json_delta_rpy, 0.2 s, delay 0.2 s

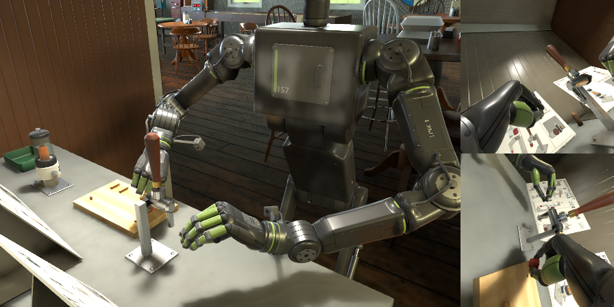R 464 -225 913, 42 -14 -90, 69 69 21, 6, tips 15 33 124, 16 62 125, 7 45 63, -10 42 56, -22 42 51. L 564 -15 970, 65 -69 -32, -22 23 -95, 0, tips 15 -41 124, 21 -51 125, 4 -50 125, -12 -51 122, -28 -53 109. Base. Camera 979 357 1393, -76 -50 -42, -54 84 -2

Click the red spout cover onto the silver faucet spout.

{"right": {"position": {"x": 2.4, "y": 35.7, "z": -8.0}, "rotation": {"roll": -8.6, "pitch": -7.3, "yaw": 5.0}, "grip": 0.00}, "left": {"position": {"x": 0.2, "y": 0.3, "z": -0.1}}}
